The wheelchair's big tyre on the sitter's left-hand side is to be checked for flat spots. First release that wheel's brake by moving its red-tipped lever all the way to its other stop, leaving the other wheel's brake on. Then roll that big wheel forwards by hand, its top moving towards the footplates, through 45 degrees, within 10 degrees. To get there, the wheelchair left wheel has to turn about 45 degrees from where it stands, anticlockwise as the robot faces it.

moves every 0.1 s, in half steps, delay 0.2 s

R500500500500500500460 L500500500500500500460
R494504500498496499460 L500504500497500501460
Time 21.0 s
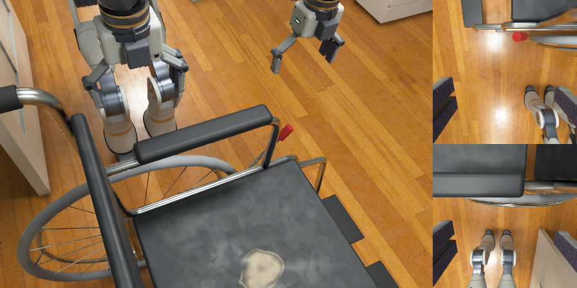C554 R473611356500600500409500459120e409535370 L551631402500600500409500459120e565551464

R484510499497488501460 L499510497493500502460
R465522497495476503460 L497522497489498503500
R447534496493466502460 L495534494482496505460
R433544493489460501471 L494544492477496505460
R425550493489458503500 L495548490477496507466
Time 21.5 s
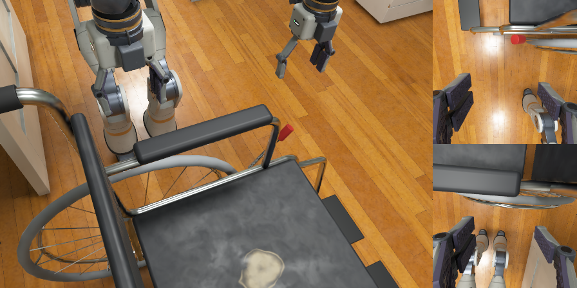C554 R467615355499600497416498446080e404535369 L551635401498600493409495458080e566553467

R423554490489458503500e436516490 L495550490477498507500
R424554488491458503500e436522490 L495548488477498507500
R426556489491458503500e440524491 L494548487475496505500
R428558488491458503500e445524495 L494548486475496505500
R433562485491460503500e451528495 L494548486475496507500
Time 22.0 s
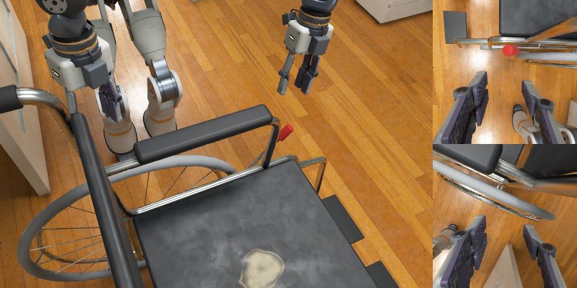C554 R449628353501599487439491421049e389539367 L550646399493596475411483458046e568560472

R437566480491460503500e453532496 L495548484477496507500
R449564475489460503500e464530495 L495542482477496507500
R464564474489458503500e482534492 L495538482477498505500
R483550476491464503500e492528491 L497528484479498506500
R494534479493474502500 L497520491484498503500
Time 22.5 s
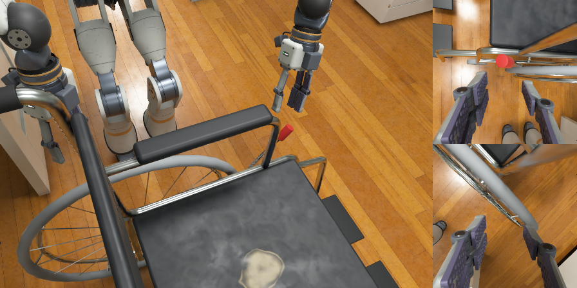C554 R435643348505598480470482406050e379546366 L548657394490590457413471460046e568567473

R500518487496486501500 L498510493491498503500
hold
R501502498
L500500500498500499500
hold
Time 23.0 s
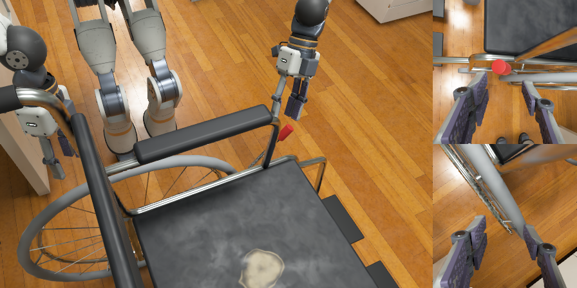C554 R435648345506597478482479404050e379549365 L548660393488586451415466461046e569569473

hold
hold
R503502499497492501500 L499510496
R504506495496484501500 L499520489
R505512491494476500500 L497532482
R506518487491470501500 L495536477
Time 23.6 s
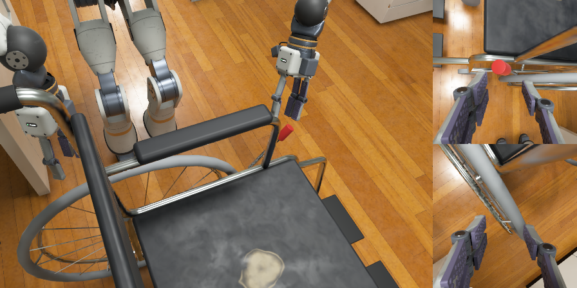C554 R435648345507597477485478404049e379549365 L548661392488586450414466461046e569570472

R507522485491464501500 L491534476
R506526487491462501500 L488526477
R506526487491464501500 L481506479499500502500
R506526489491466501500 L474488481499500504500
R506526489493472502500 L464476480
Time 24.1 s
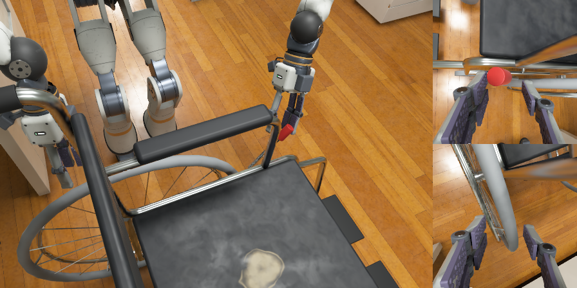C554 R436653342512596473511472405049e381552364 L546668387488586450414466461046e567574464

R505526491494480500500 L455470477496500505500
R505528491 L449470475496500505500
R505528491 L447474477496502507500
R504524493500500500500 L447480477496502507500
R504520493500500500468 L452486478496502507500
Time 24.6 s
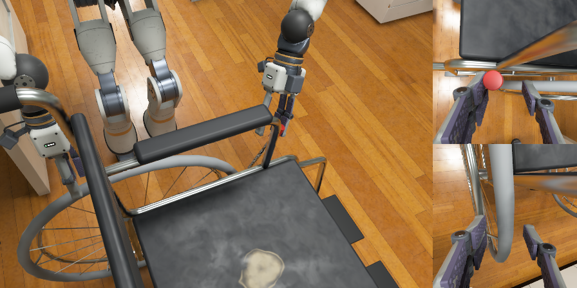C554 R438660340516594471528468410049e383556362 L537663383486585449416462461046e567574461

R503516497 L462492482
R501510496 L471496486499500504500
hold
hold
L494498498
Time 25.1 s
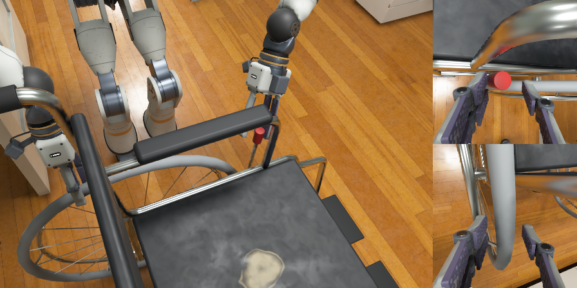C554 R439664339516595472528468410036e385558361 L528660379483583447417459462047e566575458

L494498498499502502500
hold
hold
hold
R506494489
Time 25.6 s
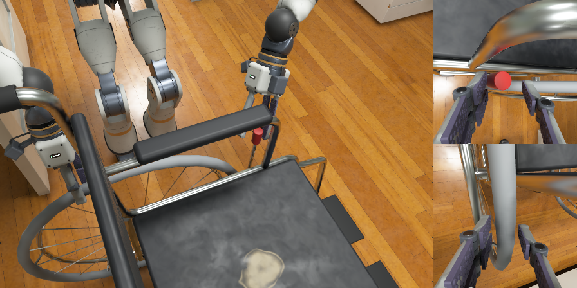C554 R439664339516595473529469409035e385558361 L528660379483583447417459462047e566575458

R510486480
R521480479496502501500
R535474484491502503500e521496498
R561468494486500506500e549490499
R583464503482500511500e582488501
R599464513481502513500e609490507
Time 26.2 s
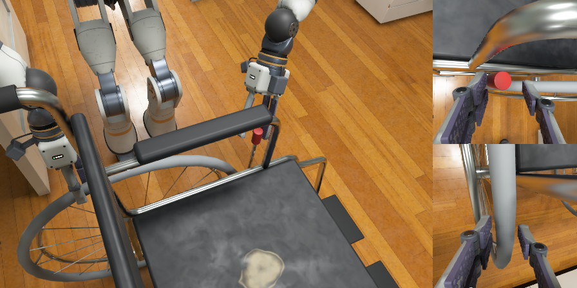C554 R441663340511596474533472410034e392556361 L528660379483583447417459462047e566575458

R608468516479502514500e621498516
R614474518479502514500
R616480518479502514500
R618488519477502512500
R616494518477502514500e615536555
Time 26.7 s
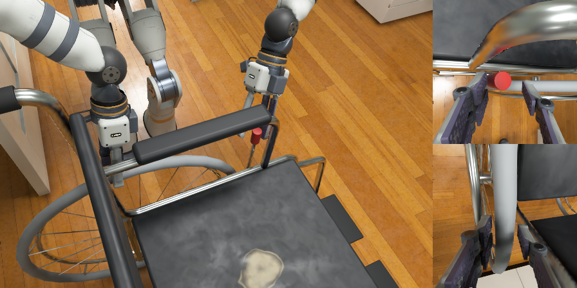C554 R460659348492594466543472414033e422557366 L528660379483583447417458462047e566575458

R614502518475502511500e608552564
R610508516476500509500e597562571
R603512512477496505500e577572569
R590512508479494502500e556576562
R566512504480492498500e532562546
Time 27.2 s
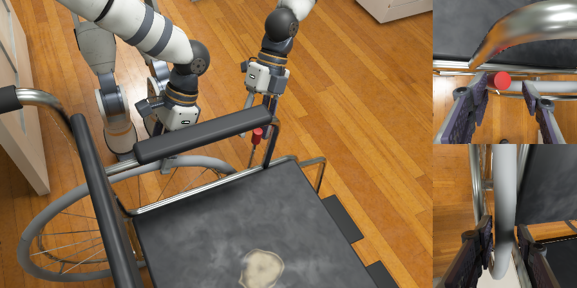C554 R483663358472587459550476417032e448574382 L529660378484583447417459461048e566575458

R544508499483492493517e515540526
R527510502486492491500e505522510
R517512507e499508497
R512510508 L495500496
hold
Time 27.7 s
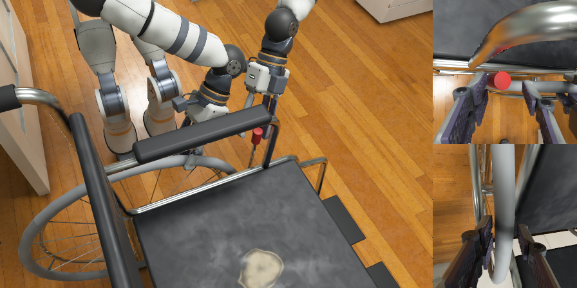C554 R492667362467582453552474419039e453586390 L528660379483583447417459462047e566575458

R503502499497498497500
hold
hold
hold
hold
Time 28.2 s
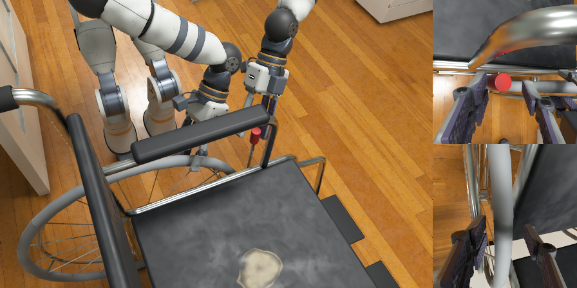C554 R493669364471581450553470421050e452586390 L527660379482583447418458462046e566575458

R502488507501500496500e494492487 L501488504
R505472518502500492500e486484477 L503476516501500498500
R504448535506500489500e478462464 L501452536501500496500
R499432550507500485535 L498438554501500496539
R481422559507500483500 L489430566501500496500
R463424564509500484500 L482430570504500495500
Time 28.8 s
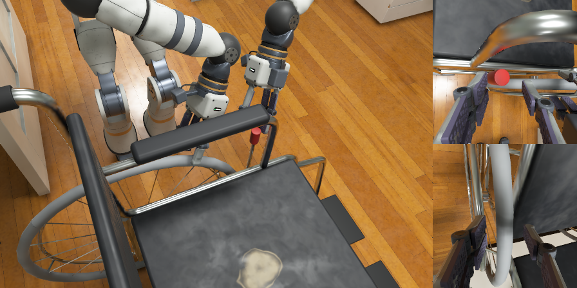C554 R493662368476584451552469420050e449579384 L527654383483583447417459462046e568571465

R450434559509502484500e451440455 L474438567504502495500
R448450551509502486500e451458461 L473450559504502495500
R457468535507502490500 L478466543
R470480522506502495500 L485478529503500499500
R484492510
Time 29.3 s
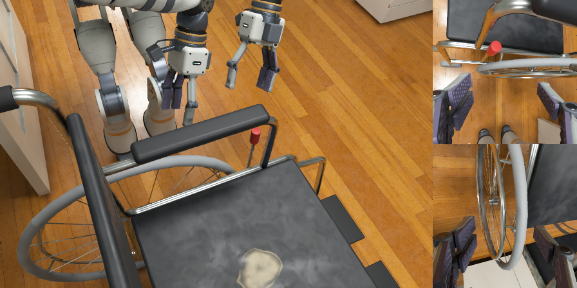C554 R484646382489589456547466419084e438565374 L523639398487585449415463462085e569568479

R492496504502502501500 L496496505
hold
L500500500
hold
hold
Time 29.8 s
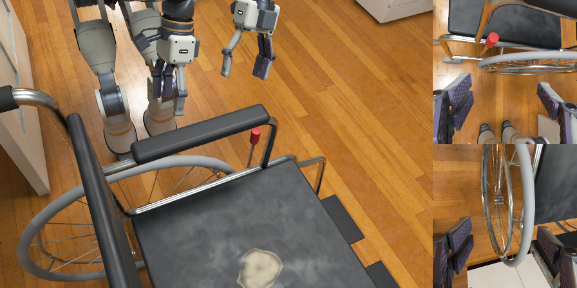C554 R481645384491590458546467418085e437564373 L521637401487585449415464462085e569567480

hold
hold
hold
hold
hold
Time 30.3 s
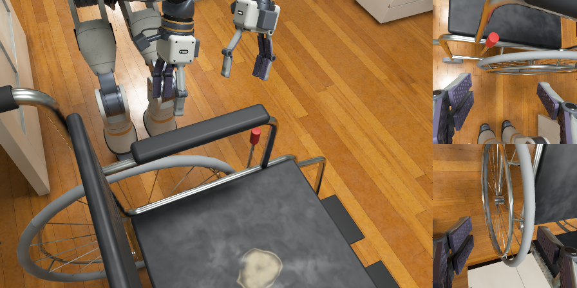C554 R481645384490590458546467418085e437564373 L521637401487585450415464462085e569567480

hold
hold
hold
hold
hold
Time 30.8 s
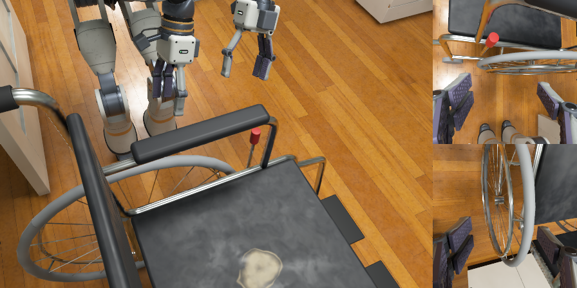C554 R481645384490590458546467418085e437564373 L521637401487585450415464462085e569567480

done
